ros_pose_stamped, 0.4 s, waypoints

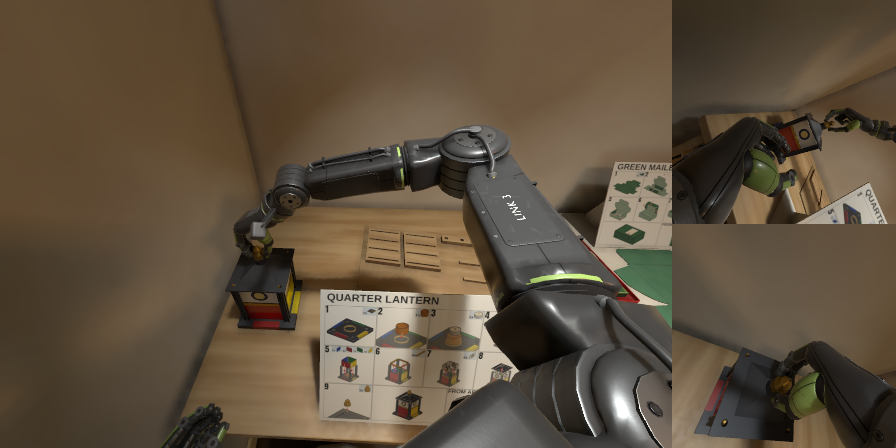R 539 -56 229, 0 1 -100, 70 72 0, 20, tips 15 29 124, 24 64 125, 6 65 125, -10 41 57, -21 41 52. L 273 100 151, 42 -90 8, -88 -39 26, 26, tips 15 -27 124, 21 -67 125, 4 -67 126, -12 -68 122, -27 -70 109. Base. Camera 96 -38 678, 67 -34 -66, -45 -89 0
right_pose: {position: {x: 0.5391, y: -0.0563, z: 0.2287}, orientation: {x: -0.375, y: -0.927, z: -0.003, w: 0.002}}
right_gripper: {position: 0.0204}
right_thumb: {thumb_x: 0.0152, thumb_y: 0.0292, thumb_z: 0.1242}
right_index: {index_x: 0.0240, index_y: 0.0644, index_z: 0.1253}
right_middle: {middle_x: 0.0062, middle_y: 0.0649, middle_z: 0.1254}
right_ring: {ring_x: -0.0098, ring_y: 0.0412, ring_z: 0.0568}
right_little: {little_x: -0.0214, little_y: 0.0411, little_z: 0.0519}
left_pose: {position: {x: 0.2726, y: 0.0998, z: 0.1507}, orientation: {x: 0.614, y: -0.286, z: 0.563, w: 0.474}}
left_gripper: {position: 0.0256}
left_thumb: {thumb_x: 0.0150, thumb_y: -0.0266, thumb_z: 0.1244}
left_index: {index_x: 0.0209, index_y: -0.0673, index_z: 0.1250}
left_middle: {middle_x: 0.0041, middle_y: -0.0670, middle_z: 0.1257}
left_ring: {ring_x: -0.0124, ring_y: -0.0681, ring_z: 0.1217}
left_little: {little_x: -0.0274, little_y: -0.0698, little_z: 0.1090}
base: {forward: 0.0000, left: 0.0000, turn_left: 0.000}

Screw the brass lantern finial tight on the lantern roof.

right_pose: {position: {x: 0.5394, y: -0.0567, z: 0.2299}, orientation: {x: -0.639, y: -0.770, z: -0.001, w: 0.000}}
right_gripper: {position: 0.0059}
right_thumb: {thumb_x: 0.0150, thumb_y: 0.0369, thumb_z: 0.1223}
right_index: {index_x: 0.0228, index_y: 0.0586, index_z: 0.1238}
right_middle: {middle_x: 0.0056, middle_y: 0.0598, middle_z: 0.1234}
right_ring: {ring_x: -0.0102, ring_y: 0.0425, ring_z: 0.0561}
right_little: {little_x: -0.0214, little_y: 0.0419, little_z: 0.0512}
left_pose: {position: {x: 0.2723, y: 0.1001, z: 0.1512}, orientation: {x: 0.614, y: -0.286, z: 0.563, w: 0.474}}
left_gripper: {position: 0.0255}
left_thumb: {thumb_x: 0.0152, thumb_y: -0.0265, thumb_z: 0.1244}
left_index: {index_x: 0.0209, index_y: -0.0672, index_z: 0.1255}
left_ring: {ring_x: -0.0125, ring_y: -0.0674, ring_z: 0.1217}
left_little: {little_x: -0.0274, little_y: -0.0697, little_z: 0.1089}
base: {forward: 0.0000, left: -0.0001, turn_left: 0.000}
